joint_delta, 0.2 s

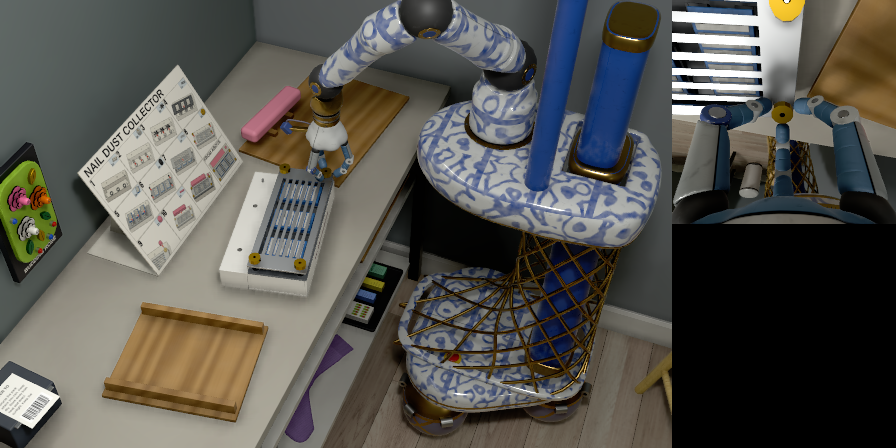R joints -67 44 -47 121 54 38 88, 406 180 96, 2 -1 -100, -27 -96 0, 30, tips 0 -25 145, 19 11 146, -20 10 146. Torso joints 580. Base. Camera -220 1583 1462, 28 -65 -71, -92 -39 -1

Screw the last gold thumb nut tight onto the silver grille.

R549471561497438471237504t500499501i503502501m498502501 B500500500
